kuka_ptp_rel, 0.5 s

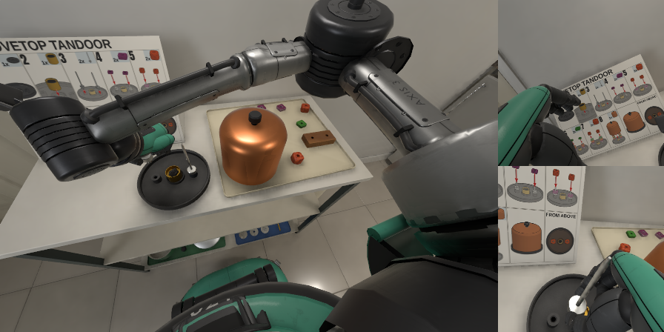R joints 107 8 -97 111 56 -99 145, 447 95 139, 22 29 -93, 80 -60 0, 12, tips 16 27 125, 15 63 126, 6 45 63, -10 43 56, -22 42 51. L joints 105 104 -52 139 96 -65 45, 396 272 365, 34 -25 -91, -94 0 -35, 96, tips 15 12 123, 21 -106 124, 4 -106 125, -13 -107 122, -28 -104 102. Torso joints 206. Base. Camera 147 -28 443, 53 -24 -81, -34 -94 6

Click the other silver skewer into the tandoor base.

R: PTP_REL {A1 -5.06, A2 -1.16, A3 -3.59, A4 -1.28, A5 -5.72, A6 1.46, A7 1.93}
R: GRIP(0.0)
L: PTP_REL {A1 0.04, A2 0.06, A3 0.00, A4 -0.03, A5 0.08, A6 0.01, A7 -0.08}
